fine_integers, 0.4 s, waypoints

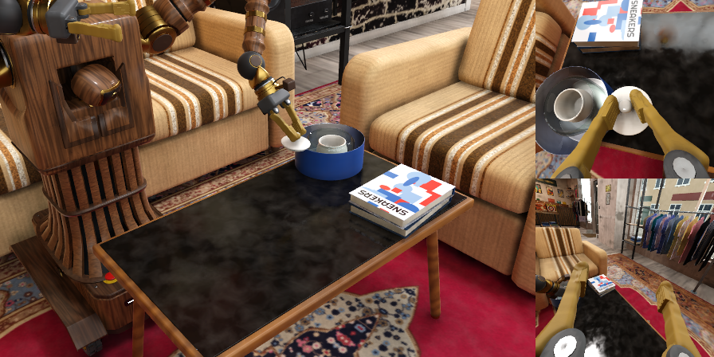R 455 -38 948, 64 76 -7, 75 -65 -14, 100. L 442 400 576, 60 21 -77, 35 -94 1, 18. Camera 1381 -459 1189, -67 54 -51, 64 77 -2
45496,-3791,94843,-17871,-6774,-15583,10000,44181,40006,57579,-28120,-5168,-10169,1768

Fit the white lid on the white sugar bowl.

45496,-3806,94830,-17876,-6765,-15588,10000,40798,50048,57874,-27398,-6798,-9595,37
